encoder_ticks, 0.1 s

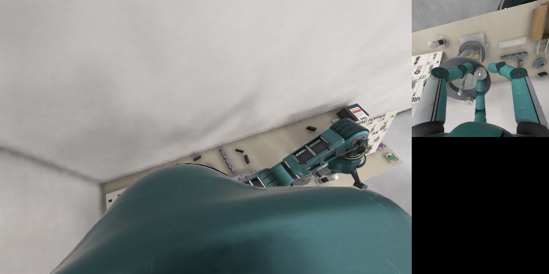R joints 81 36 91 -31 -98 -140, 107 -505 1100, 0 0 -100, 67 74 -1, 34, tips 0 -25 152, 22 13 152, -22 13 152. Torso joints 825. Base. Head -20 62. Camera 90 -21 1700, 44 -16 -88, -34 -94 0
2964,2454,3084,1697,936,450,34,0,-25,152,22,13,152,-22,13,152,825,0,0,2048,1821,2753

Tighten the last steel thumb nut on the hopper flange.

2970,2453,3095,1723,943,410,36,0,-25,152,22,13,152,-23,13,152,825,0,0,2048,1821,2753
